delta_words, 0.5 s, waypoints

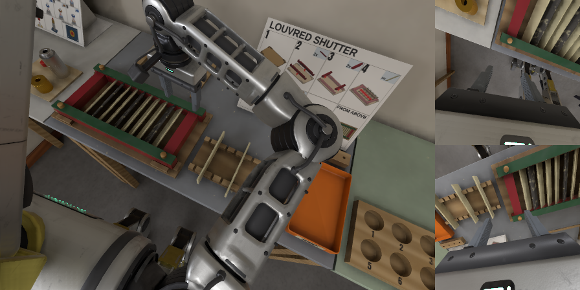R -64 393 327, 0 100 0, -86 0 50, 70. L -498 413 370, 0 100 0, 95 0 -31, 61. Base. Camera 1486, 5 89 46, 100 -6 0

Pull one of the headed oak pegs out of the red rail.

R right 4 down 27 away 21 cw 17 close 34 L left 26 down 54 near 4 ccw 2 close 61 B500500500
